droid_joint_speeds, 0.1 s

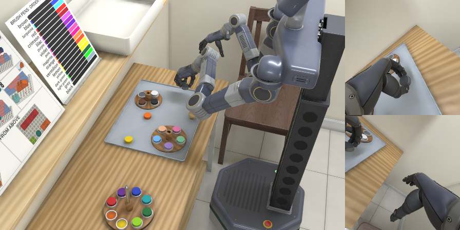R joints 6 13 33 119 16 -100 -33, 402 -343 118, 0 0 -100, 100 0 0, 96, tips 15 -12 123, 21 106 124, 4 106 125, -13 107 122, -28 104 102. L joints -6 54 -75 81 15 -91 81, 474 -100 75, 0 0 -100, -100 -6 0, 27, tips 15 -25 124, 24 -66 126, 6 -68 125, -10 -40 61, -21 -40 55. Torso joints 556. Base. Camera 63 1384 1357, 22 -68 -70, -95 -31 0

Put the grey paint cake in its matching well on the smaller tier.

[0.00, 0.00, 0.00, 0.01, 0.00, -0.01, 0.00, 0.00, 0.000, 0.000, 0.000, 0.000, 0.000, 0.000, 0.000, 0.000, 0.000, 0.000, 0.000, 0.000, 0.000, 0.000, 0.000, 0.08, 0.31, 0.30, -0.43, 0.19, 0.09, -0.26, 0.87, 0.000, 0.000, 0.000, 0.000, 0.000, 0.000, 0.000, 0.000, 0.000, 0.001, 0.000, -0.027, -0.002, -0.013, -0.020, -0.002, 0.000, 0.000, 0.00]
